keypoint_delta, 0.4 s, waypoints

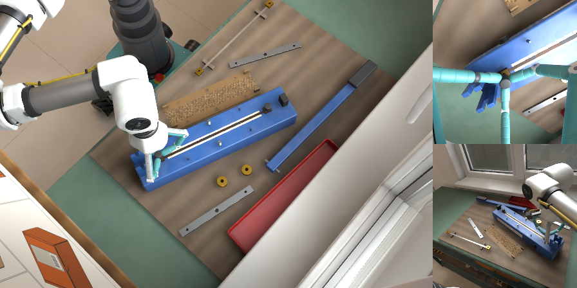R -186 1062 372, 0 100 0, 83 0 -56, 12, tips 0 -12 166, 11 7 167, -11 7 167. Base. Camera 1136, -4 93 36, 100 5 0

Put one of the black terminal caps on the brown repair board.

R499488500510500493490500506t500508496i490494494m509494495 B500500500
